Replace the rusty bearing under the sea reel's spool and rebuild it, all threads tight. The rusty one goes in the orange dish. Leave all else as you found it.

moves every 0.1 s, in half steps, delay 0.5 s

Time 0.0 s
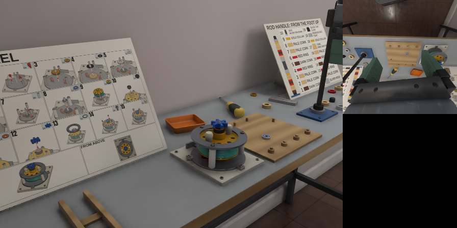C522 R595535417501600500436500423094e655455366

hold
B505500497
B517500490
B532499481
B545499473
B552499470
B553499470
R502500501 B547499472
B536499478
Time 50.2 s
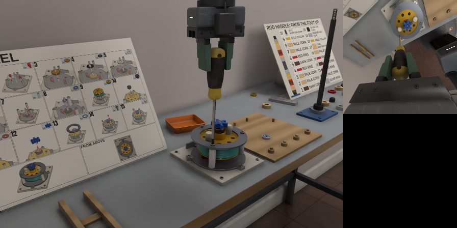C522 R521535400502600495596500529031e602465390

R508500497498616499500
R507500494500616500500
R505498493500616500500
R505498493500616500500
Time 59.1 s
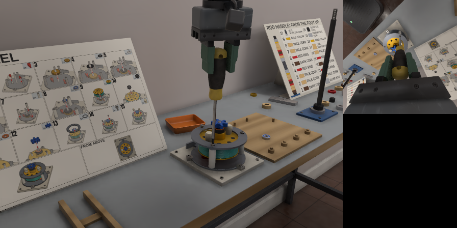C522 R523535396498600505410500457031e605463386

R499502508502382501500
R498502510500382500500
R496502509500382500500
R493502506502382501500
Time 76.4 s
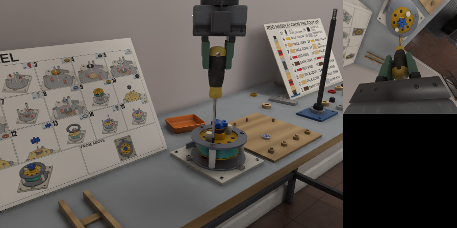C522 R522534400501600494599500516031e603465390

R498504499500476500500
hold
hold
R500476500499504502500
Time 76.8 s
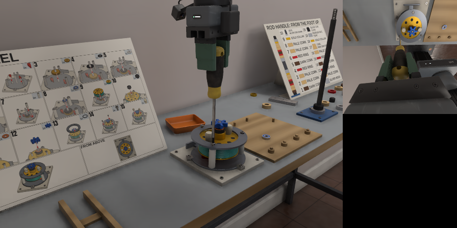C522 R520534399505600497552500586031e600466389

R500452500499512502500
R502454501500546500500
R502474501500582500500
R502484501500600500500
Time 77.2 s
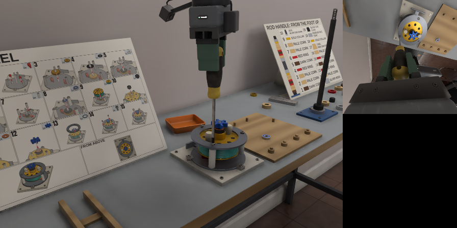C522 R520534399505600497542500591031e599466389

R505484504498602499500
R506488507498600499500
R508492508500600500500
R510492506500602500500
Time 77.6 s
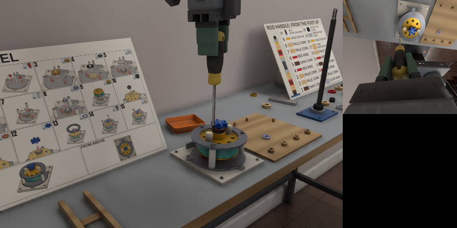C522 R520526399503600496570501571031e602465389

R511494509498602499500
R512496512498600499500
R514498512499600497500
R514498512501602498500
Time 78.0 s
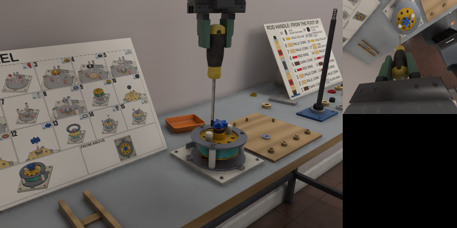C522 R521524400499600495600501503031e605463389

R514500512500602500500
R516500513500600500500
R516500513500600500500
R516500513500602500500
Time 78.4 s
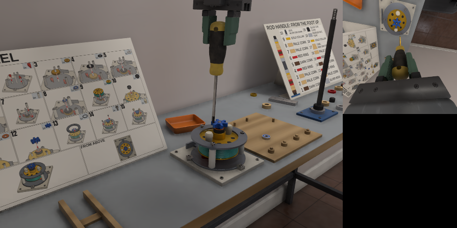C522 R524523403496600496574500433031e609461389

R516498513498602499500
R516498513498602499500
R517500511500600500500
R517500511500600500500
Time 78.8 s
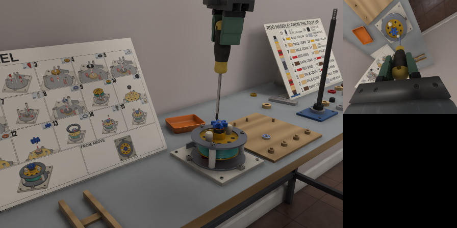C522 R527523405494600500506501400031e612460389

R517498511500602500500
R516500513500602500500
R517500511500602500500
R517502511498602499500
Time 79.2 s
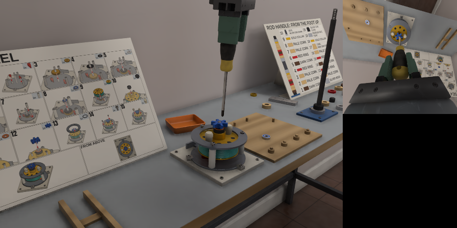C522 R531523408496600503442500418031e614459389

R515502511498600499500
R513504510500600500500
R510506506500602500500
R508508506500602500500
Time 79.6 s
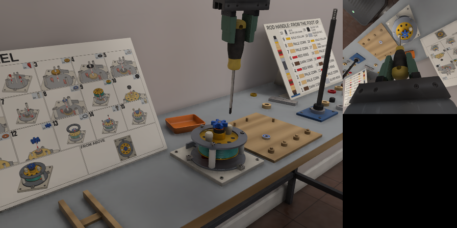C522 R534523410499600506402500481031e616458389

R507512505500600500500
R506514502500600500500
R504516502500596500500
R502522501500574500500
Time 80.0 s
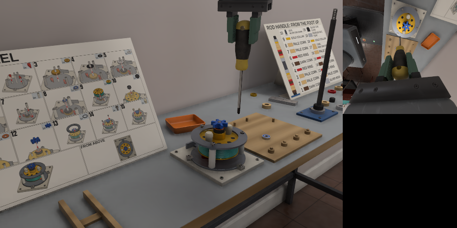C522 R538524412503600504416501554031e616458390

R500526500500548500500
R500518500500524500500
hold
hold
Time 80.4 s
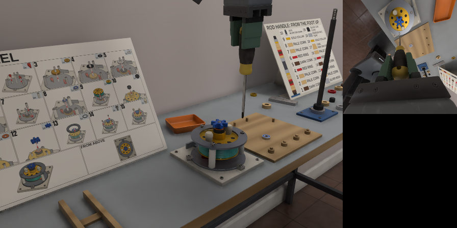C522 R539527413505600501477501597031e616458390

hold
hold
hold
hold
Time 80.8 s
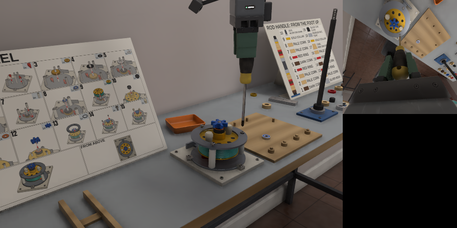C522 R539531413505600499508500600031e615459391

R501510498
R501520498
R500522500
R502516501
R502510501
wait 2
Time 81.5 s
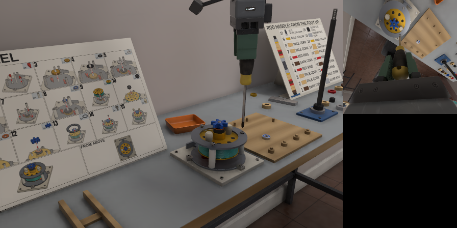C522 R539533413505600499508500600031e614459391

R500504496500452500500
R500506494500402500500
R503506493500382500500
R505506493500380500500
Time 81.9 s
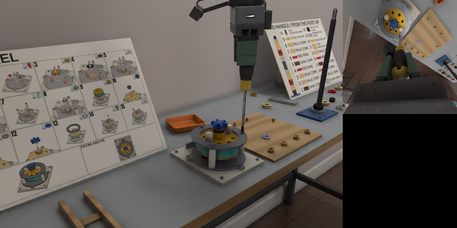C522 R539535413505600499507500600031e614459391

R507504494500380500500
R509504495500380500500
R508504497500380500500
R509502499501382498500
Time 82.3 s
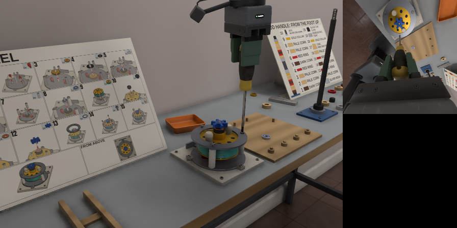C522 R539535412505600502452500588031e615459390

R508502501501382498500
R509502504500382500500
R508502506500382500500
R506502507501382498500
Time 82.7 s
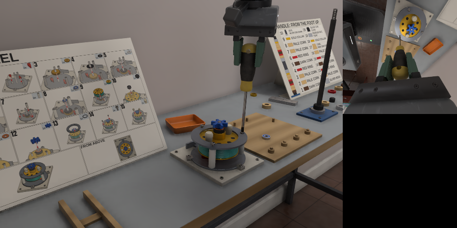C522 R541535411501600505401500517031e618458389

R503502508503382499500
R503502508502382501500
R501502509502380501500
R498502510502380501500
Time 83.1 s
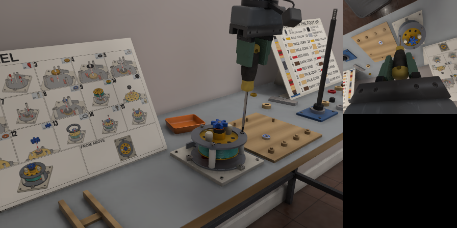C522 R543535411497600504418500442031e621457389

R496502509502382501500
R495502507502382501500
R493502506502382501500
R491502505502382501500
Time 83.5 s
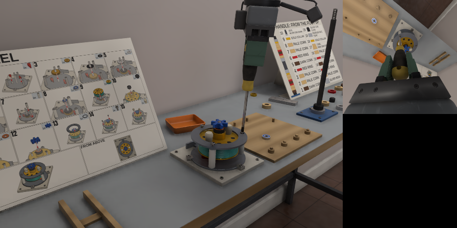C522 R544535413494600500505500400031e622456389

R492502503500382500500
R491502501500390500500
R496502500502432501500
R498504499500476500500
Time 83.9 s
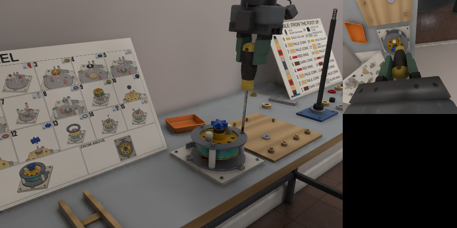C522 R543535415497600496581500442031e620457391

R500504500500496500500
hold
R500502500
R500496500500506500500
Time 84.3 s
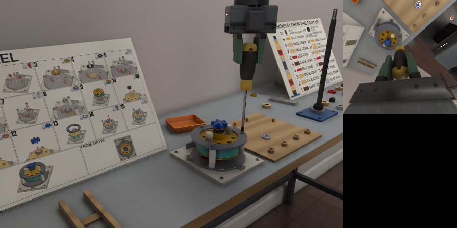C522 R541535415500600494599500511031e617458392

R502490501500520500500
R504488500500558500500
R507492499500596500500
R508498497500614500500
R509500495500616500500
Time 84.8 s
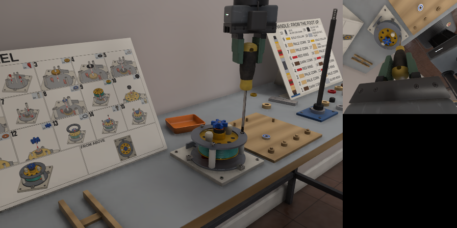C522 R541535415500600494599500513031e617458392

R507500494498616499500
R505498493498616499500
R503500493500616500500
R501498492500616500500
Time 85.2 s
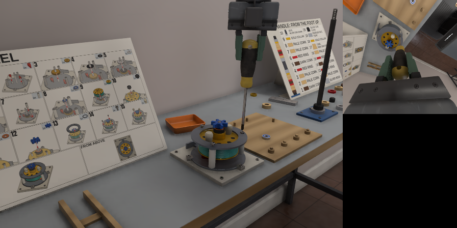C522 R542533415498600495596500472031e619458391

R499500491498618499500
R498500490498618499500
R495500491498616499500
R494500493500616500500
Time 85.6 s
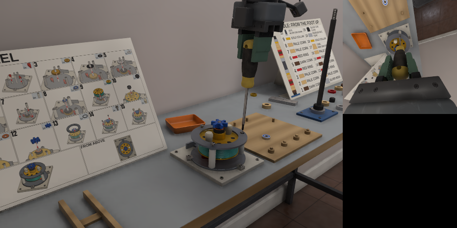C522 R543533414495600499529500404031e623456389

R493500497500618500500
R493500497500618500500
R492500499500618500500
R491500501500618500500
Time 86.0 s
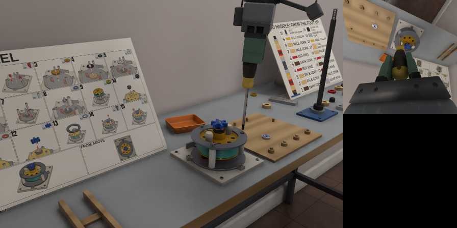C522 R543533412496600503454500411031e623456389

R492500503499616502500
R494500504499616502500
R493500506500618500500
R495500507498618499500
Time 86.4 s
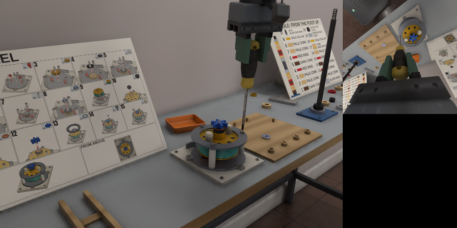C522 R541534411500600506400501490031e619457389

R496500509498616499500
R499500508500608500500
R500506504500568500500
R500510500500516500500
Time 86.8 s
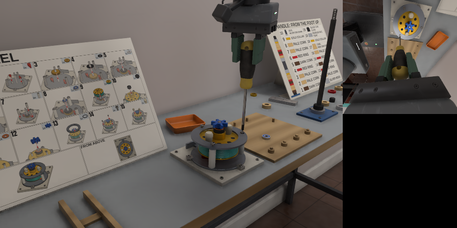C522 R540534411504600504430500571031e616459390

R501508498500454500500
R501504492500406500500
R504504491502386501500
R505504493500380500500
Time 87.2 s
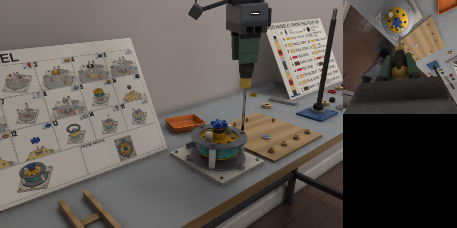C522 R539534413505600499503501600031e614459391

R506504496500380500500
R506504496500380500500
R508504497500380500500
R509504499500380500500
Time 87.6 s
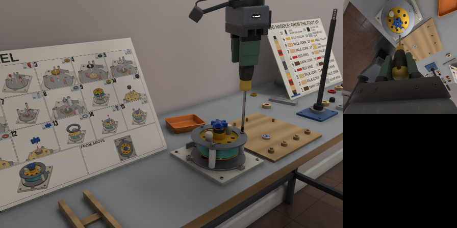C522 R539535412505600502462500592031e615459390

R509504499500380500500
R508504501502380501500
R507504505500380500500
R506502507500380500500
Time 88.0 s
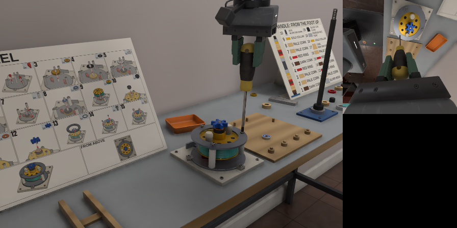C522 R540535411502600505408500539031e617458389

R505502509500380500500
R503502508502380501500
R501502509502382501500
R499502508502382501500
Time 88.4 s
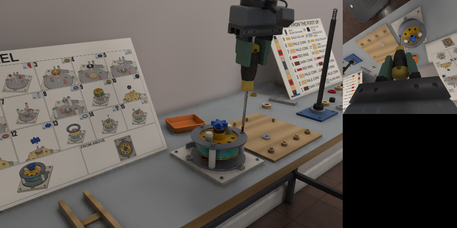C522 R543535411497600505418500443031e621457389

R497502507502380501500
R497502507502380501500
R495502507500380500500
R493502506500382500500
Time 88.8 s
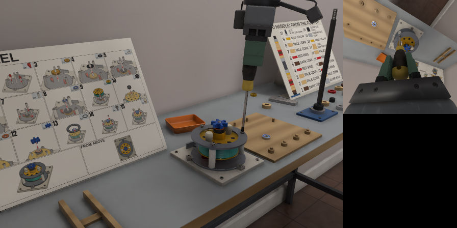C522 R543535413495600501483500401031e622456389

R492502503502382501500
R493502501502390501500
R496502500500430500500
hold
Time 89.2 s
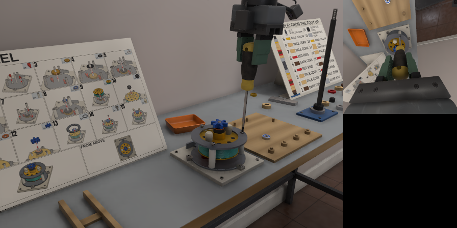C522 R543535415496600496574500433031e620457391

hold
hold
R500496500500506500500
R500490500501518498500
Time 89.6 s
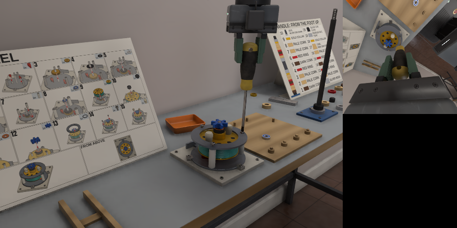C522 R541535415500600494600501509031e617458392

R504488500501558498500
R507492499500596500500
R508496497499614502500
R507500494500616500500
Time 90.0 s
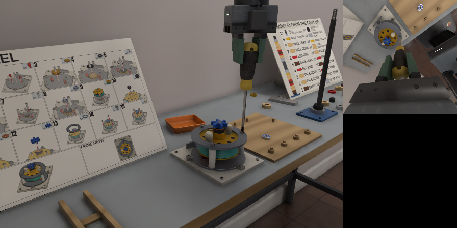C522 R541535415500600494599501513031e617458392

R507500494498616499500
R505500493498616499500
R503500493498618499500
R501500492500618500500
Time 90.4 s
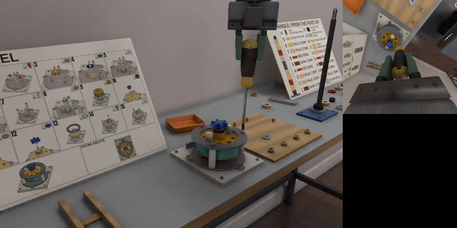C522 R542533415498600495592500462031e620457391

R501498492500616500500
R499500493498616499500
R494500493498618499500
R494500493500618500500
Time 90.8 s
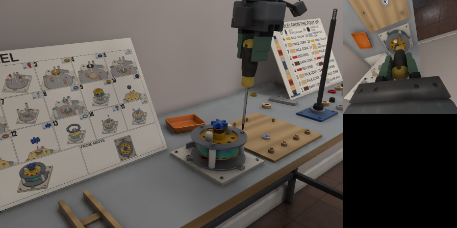C522 R543533414495600498540500408031e622457390

R494500493500618500500
R493500497500616500500
R491500501500616500500
R491500501498618499500
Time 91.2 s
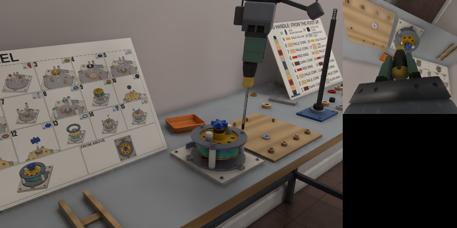C522 R543533412495600502454500411031e623456389

R491500501499618502500
R492500503500618500500
R495500507500616500500
R494500508500616500500
